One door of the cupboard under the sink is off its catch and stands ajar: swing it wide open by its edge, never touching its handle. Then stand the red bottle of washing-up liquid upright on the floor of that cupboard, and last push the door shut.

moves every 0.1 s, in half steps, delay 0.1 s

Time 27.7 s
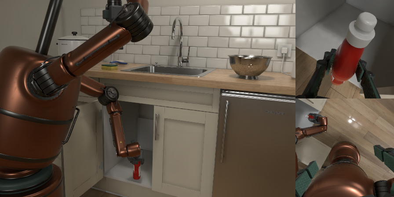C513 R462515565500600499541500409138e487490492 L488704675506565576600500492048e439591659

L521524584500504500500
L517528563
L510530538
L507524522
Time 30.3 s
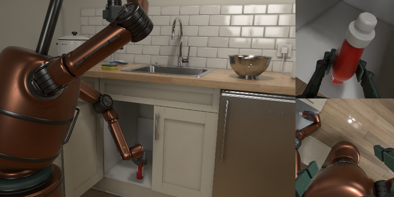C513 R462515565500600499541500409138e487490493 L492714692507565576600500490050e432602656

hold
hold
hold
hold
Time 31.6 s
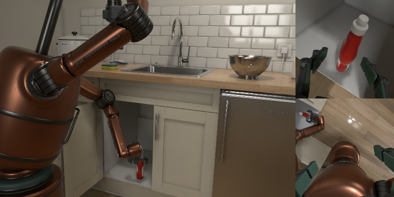C513 R462515565500600499541500409138e487490493 L487705675505565576600501492091e436594660

L444446401504488507500
L442448402504486507500
L444454412504486507500
L450458423503486505500
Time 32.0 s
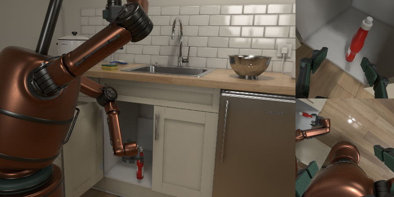C513 R462515565500600499541500409138e487490493 L477695658499564577600504499091e439591658

L457468440503488505500
L468476454e510498482
L480486472502494503500
hold
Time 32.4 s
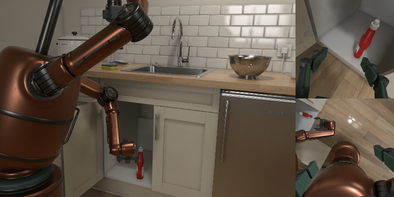C513 R462515565500600499541500409138e486490493 L470690648493563578600506504091e441591655

hold
hold
hold
R497492499 L500492500e493500504
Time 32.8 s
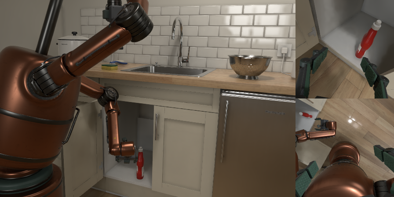C513 R462515565500600499541500409138e487490493 L470690647492562578600506506091e441591655

R496482498e491482496 L500482500e484496505
R494468499e484466494 L501466502e474486505
R493454497e480454491 L501454502e468474499
R494444499501500497500e477446493 L501444502501500497500e466464495
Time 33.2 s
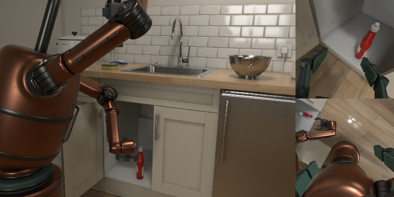C513 R461511565500600499541499409138e484485492 L470685647491562578600506506091e438589655

R497436499e476442496 L500436500e467458497
R497436499e476444496 L500436500e469456496
R497440499e478446495 L500440500e472456494
R499446498e480448494 L498446501e475456490
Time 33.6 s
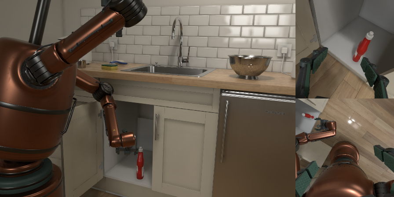C513 R460500565501600500541499409138e480475491 L470674647492562578600505506091e432581655

R500450500e481450493 L500450500e477456486
R500450500e481448493 L500448500e477456486
R498446501e481446496 L499446498e477456486
R500448500e482448495 L499448498e477456486
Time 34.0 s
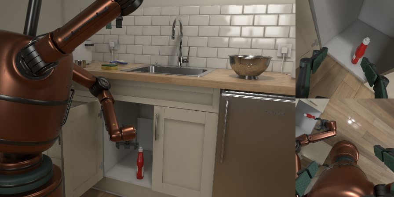C513 R460491564501600500541499409138e477466490 L470665647492562578600506506091e428574653

R498448501e482448495 L499448498e478454488
R500450500e484450494 L500452500e479456485
R500450500e482448495 L500448500e480454487
R500448500e482448495 L500448500e479456485
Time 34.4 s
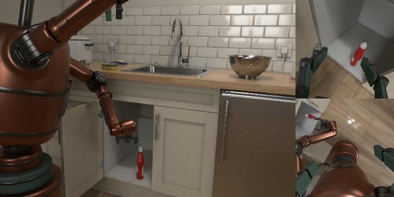C513 R460482565501600499541499409138e474458490 L470656647492562578600506506091e425566650

R500448500e483448496 L499448498e480456487
R500448500e486450497 L497450499e480458487
R500448500e486450497 L497450499e480458487
R500450500500500500500e486448497 L498450501e479458485
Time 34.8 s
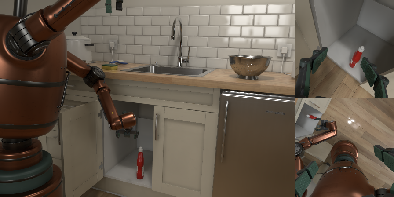C513 R461473565501600500541499409138e471449489 L470648647492562578600506506091e421558648

R501448502e486446497 L500448500e479458485
R503450501e486448497 L497450499e478462483
R503454501e488450496 L499454498499500503500e476464482
R503464501500500500500e491454494 L497464499e476470477
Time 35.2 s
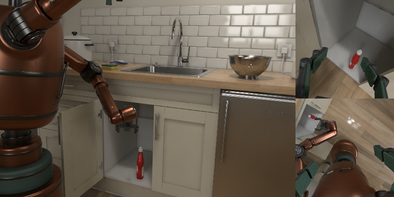C513 R461465565500600499541499409138e469440489 L470639647492562578600506506091e417551645

R501474502e492464495 L499474498e478482481
R501486502 Le481496489
L498496501
hold
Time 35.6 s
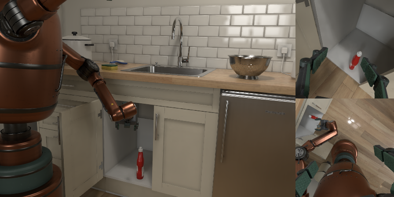C513 R461462565500600499541499409138e468435488 L470636647491562578600507506091e414550642

hold
R499496498
hold
L501496502500502500460
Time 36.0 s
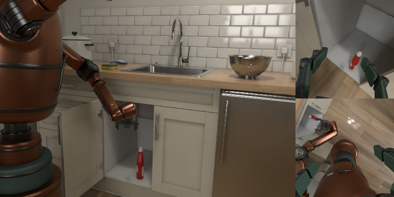C513 R461461565500600499541499409138e468435488 L470636647491562578600507506091e414550642

L506484506494506499460
L509466513487510499460
L510442520478514500460
L506422525471518499460
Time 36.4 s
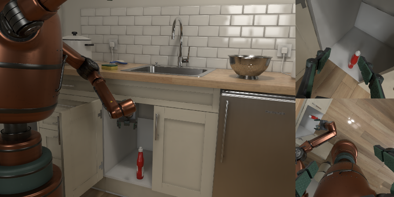C513 R462461565500600500541499409138e468435488 L471631649495567574600506500067e413546650

L490408525462518500460
L471400521458514501460
L444402512453506501460
L422410500453498504460
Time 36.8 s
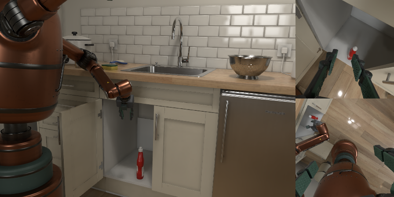C513 R462461565500600500541499409138e468435488 L467615652502582557599505490031e404535673

L400418495453490504500
L386424492455484507500
L375430497460476509500e395450581
L370438500464472511500
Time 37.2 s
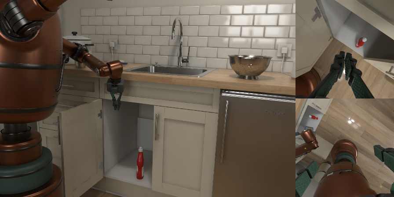C513 R462461565500600500541500409138e468435488 L449602652498594533600504495000e386526690

L366444510469466515500
L366452517474462519500
L366462521478458521500
L368474520482458524500
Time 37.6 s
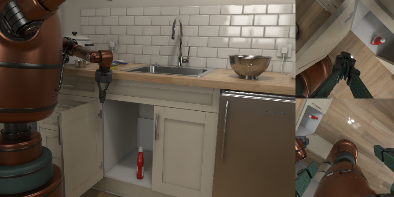C513 R462461565500600500541499409138e468435488 L427593654485598515598513514000e368517700

L371492514483456522500
L377510508485456521500
L386534500486458519500
L400552495489462516500
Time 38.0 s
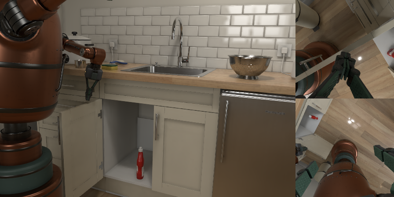C513 R462461565500600500541499409138e468435488 L406593656472596501590526536000e352510704

L423562495491472513500
L445564495494480509500
L467556497
L480548499
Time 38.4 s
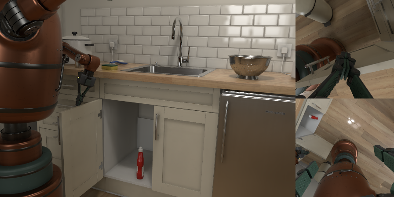C513 R462461565500600500541499409138e468435488 L395604655467594492582533547000e344512704

L490530499500498500500
hold
hold
L499500498
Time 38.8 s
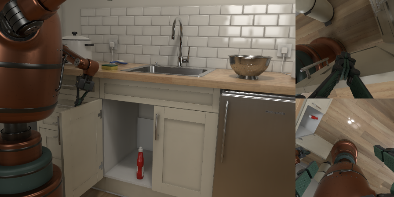C513 R462461565500600499541499409138e468435488 L393608655467594492581533548000e343514704

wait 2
L510500494500496496500
L522500486499492491500
L536500479500488486500
L548500474503484482500
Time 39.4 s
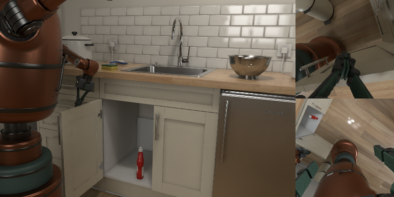C513 R462461565500600499541499409138e468435488 L395608654470595491581531550000e343515704

L561500473502480477500
L573500470502476473500
L578500474503474472500
L579500478504474469500
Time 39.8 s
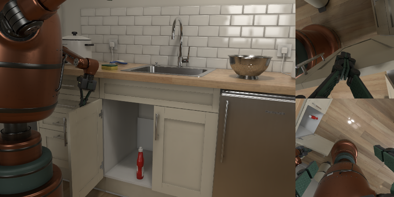C513 R462461565500600499541499409138e468435488 L406608649484598489578519560000e344519703

L577500484505472471500
L576500489505472471500
L577498494505472471500
L577498501507472470500
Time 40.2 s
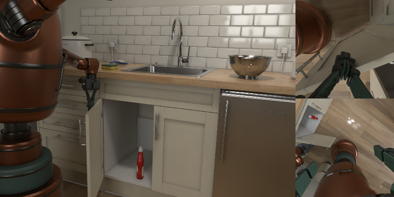C513 R462461565500600499541499409138e468435488 L419608646502600491569505572000e345524701

L575498506508472471500
L571500511508470471500
L570500517509470473500
L568500521509470473500e504538483
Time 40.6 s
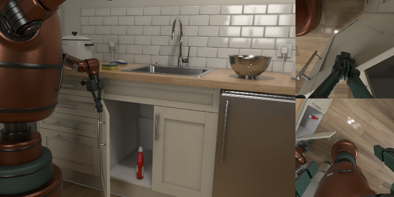C513 R462461565500600499541499409138e468435488 L432608648520598497555491583000e346531698

L568500525511472472500e507538481
L566500529511470472500
L562500534512470474500
L559500536510470475500
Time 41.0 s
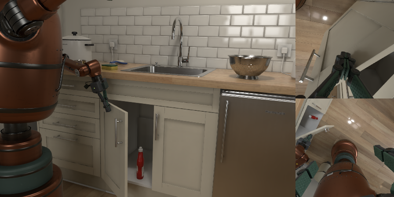C513 R462461565500600499541499409138e468435488 L444608652535594508537479590000e347538695

L556500540512470474500
L554500544510470475500
L546500542511472476500
L538500540510476482500
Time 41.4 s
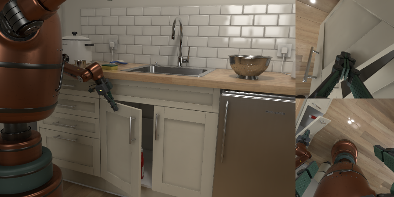C513 R462461565500600499541499409138e468435488 L454608659545587520517469594000e348545690

L528500532509482485500
L522500526507486488500
L516500521505488490500
L515500519504488491500
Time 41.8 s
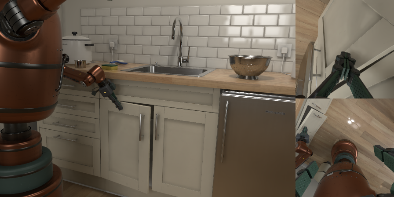C513 R462461565500600499541499409138e468435488 L459609665550582529504464593000e348549688

L512500519505488492500
L512500519505490492500
hold
hold
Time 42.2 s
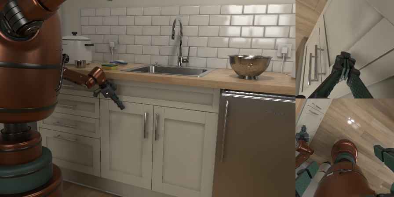C513 R462461565500600499541499409138e468435488 L461609668552578535496462592000e349551686

hold
hold
L492498479
L481494455500500500540
L466484424500500500540e501522483
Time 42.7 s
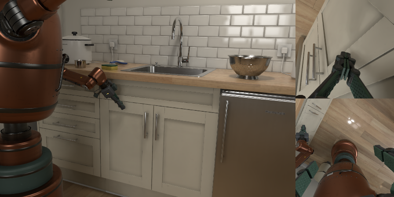C513 R462461565500600499541499409138e468435488 L461609667552578535495462592000e348553685

L459472410500500500540e505526478
L459462405500500500540e509528477
L462458415500500500540e513528475
L471462433500500500538e513522480
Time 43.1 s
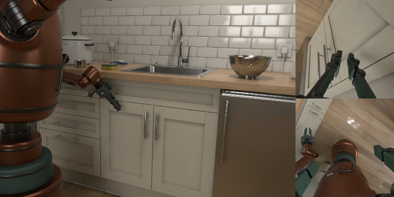C513 R462461565500600499541499409138e468435488 L454604652552578535495462592026e349557681

L480470454
L490484473
hold
hold
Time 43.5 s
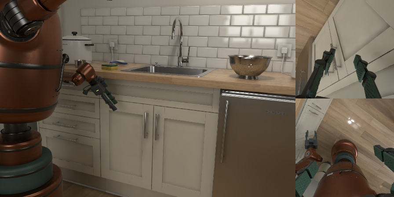C513 R462461565500600499541499409138e468435488 L451599644552578535495462592060e351559679

hold
hold
hold
L500498500
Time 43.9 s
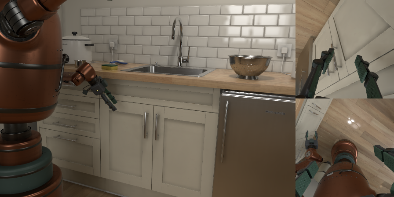C513 R462461565500600499541499409138e468435488 L451599644552578535495462592060e351559679

hold
hold
hold
hold
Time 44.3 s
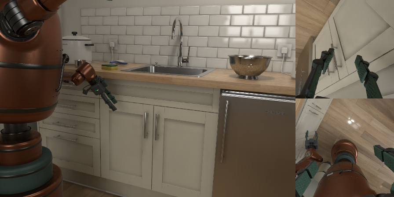C513 R462461565500600499541499409138e468435488 L451599644552578535495462592060e351559679

done
